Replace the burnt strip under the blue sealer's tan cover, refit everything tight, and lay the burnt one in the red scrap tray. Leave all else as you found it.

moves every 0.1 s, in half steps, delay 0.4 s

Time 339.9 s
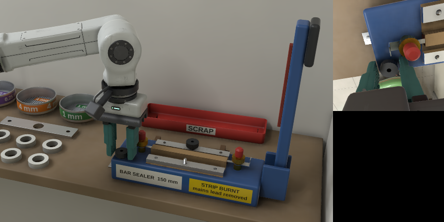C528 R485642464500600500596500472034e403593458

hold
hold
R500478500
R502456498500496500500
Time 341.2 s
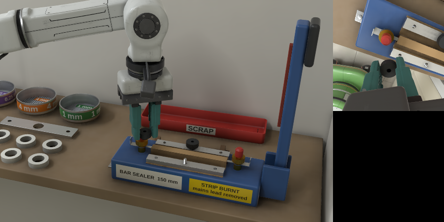C528 R499629461500600500593500537025e415582460

R522536494502462500500e519518492
R506524499
R502508500500496498500
hold
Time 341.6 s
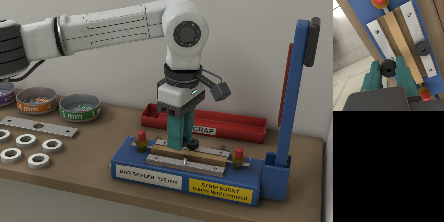C528 R515631457500600499548501588025e432584457

hold
hold
hold
R498502500
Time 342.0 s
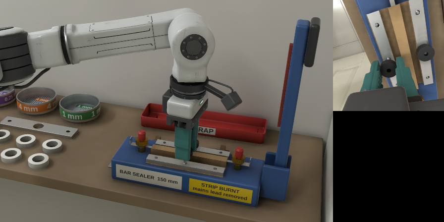C528 R516636456500600500538500593025e434587456

R498504500500498502500
R500508500
R500510498500500500500
R500510498
R500508500
R500510500
R500508500
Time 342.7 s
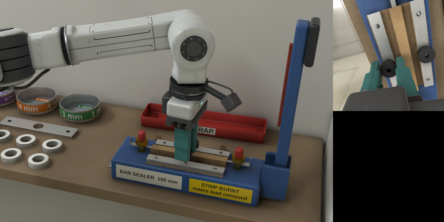C528 R516637456500600500537500593025e434587456

hold
hold
R500502500500546500504
R500502500500592500500e498490502
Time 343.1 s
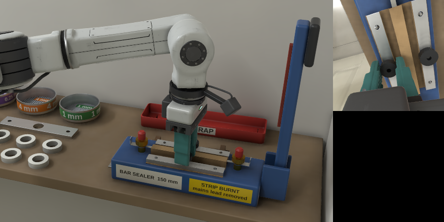C528 R516639456500600500537500593025e434589456

R500502500500612500500
R498502500500614500500e498484504
R498502500500616500500
R498502500500616500500
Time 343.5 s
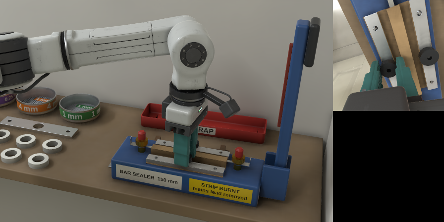C528 R516639456500600500548500588025e434589456

R498502500500614500500e498488502
R498502500500614500500
R498502500500614500500
R498502502500614500500e500490502
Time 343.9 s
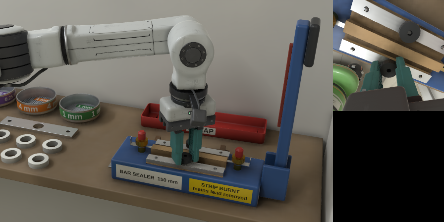C528 R516639456500600500597500524025e434586457

R498502502500614500500
R498502502502614500500
R498502502502614500500e500488502
R498502502502614500500
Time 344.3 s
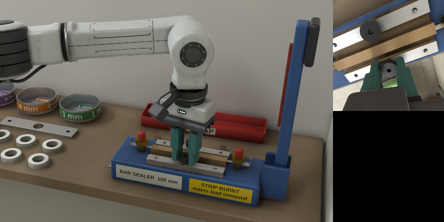C528 R516639456500600500583500444025e434584457

R498502502502614500500
R498502502502614500500e500490502
R498502502502614500500
R500502502502616500500
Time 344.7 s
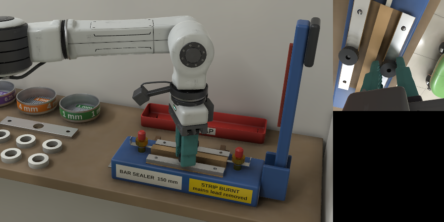C528 R516639456500600500514500401025e434582457

R500502502502616500500e502494500
R500502502502606500510
R500502504502566500506
R500502504502514500500
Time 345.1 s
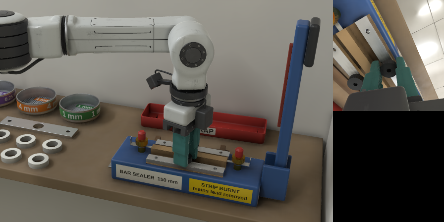C528 R516639456500600499437500423025e434580458

R500502504502456500500
R500500502500412500500e498502500
R500500500500390500500
R498498500500386500500e498502500
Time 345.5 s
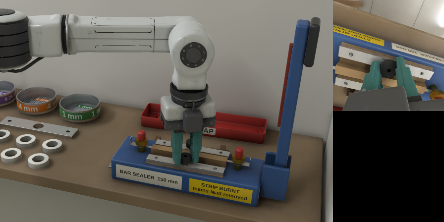C528 R516639456500600499402500482025e434579457

R498498500500386500500
R500498500500386500500
R500500500500388500500e500504500
R498500498500388500500
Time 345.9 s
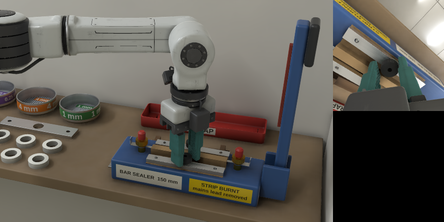C528 R516640457500600500424500435031e434580457

R498498500500386500500
R500498500500386500500e500510498
R500498500500388500500
R500500498500388500500e500502500
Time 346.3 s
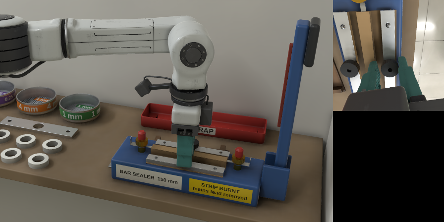C528 R516640457500600500497500400031e434581457

R500500498500386500500
R500498498500386500500
R500498498500386500500
R500500500500388500500e502508498
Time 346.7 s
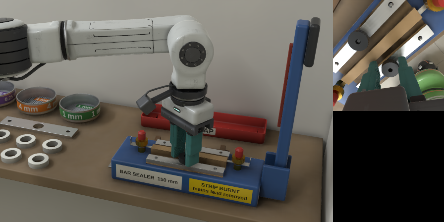C528 R516639457500600500572500430031e433583457

R500498500500388500500
R500498498500386500500
R500500498500386500500e500510498
R500500498500394500500
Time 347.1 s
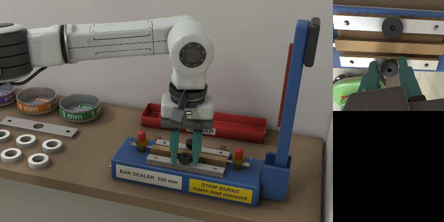C528 R516639456500600500600500506031e434586457

R500498500500434500500
R502500500500476500500
hold
hold
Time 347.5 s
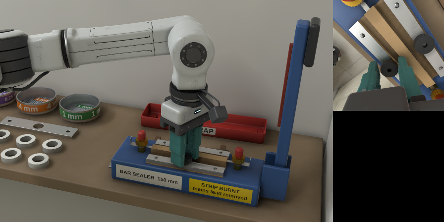C528 R516639456500600500563500578031e434588456

hold
R498498500500502500489
R498498500500512500500
R500500500500550500500
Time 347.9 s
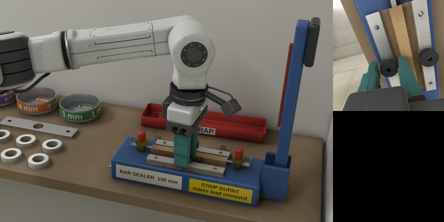C528 R516639456499600500538500593031e434589456

R500500500500588500500e498490502
R500500500500608500500
R498498500500612500500e496482504
R498498500500614500500
R498498500500614500500
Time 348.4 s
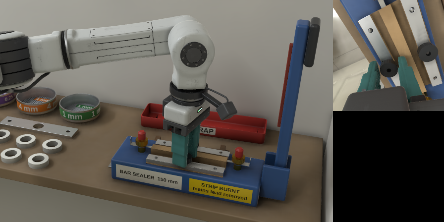C528 R516639456500600500559500581027e434588456

R498498500500612500500e498490502
R498498500500612500500
R498498500500614500500e498488502
R498498502500614500500
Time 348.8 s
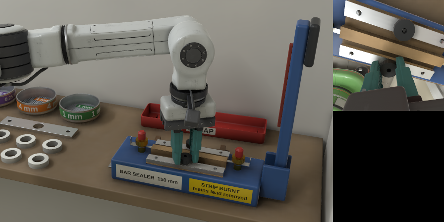C528 R516639456500600500599500512025e434585457

R498498502500612500500e500488502
R498498502500612500500
R498500502500614500500e500488502
R498500502500614500500
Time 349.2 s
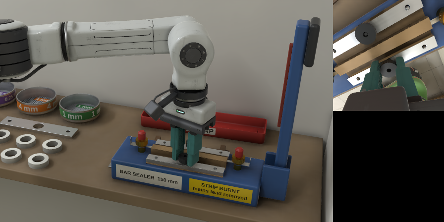C528 R516639456500600500576500434025e434584457

R498500502502612500500
R498500502502612500500e500488502
R498500502502614500500
R500500502502614500500
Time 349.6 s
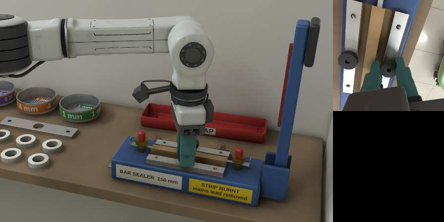C528 R516639456500600499503499400025e434582457

R500500502502612500500e502494500
R500500502502604500510
R500500504502566500506
R500500504502514500500
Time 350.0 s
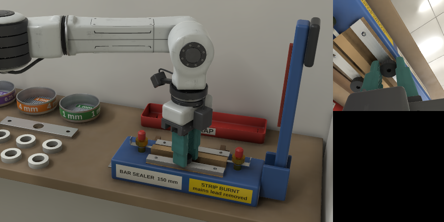C528 R516639456500600499428500431025e434580458

R500500504502454500500e498500500
R500498504502410500500
R500498500500390500500e498502500
R500500500500388500500
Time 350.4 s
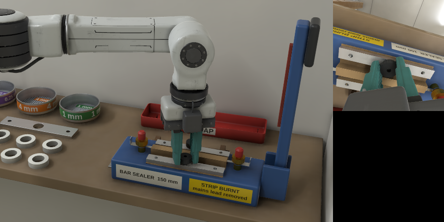C528 R516639456500600499402500483025e434579457

R500498500500388500500
R500498500500386500500e500502500
R498500500500386500500
R498500500500386500500
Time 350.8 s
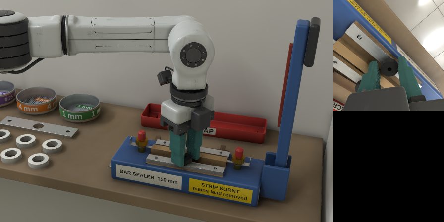C528 R516639457500600500431500427031e434580457

R500500498500388500500e500510498
R500498498500388500500
R500498500500386500500e500504500
R498500500500386500500
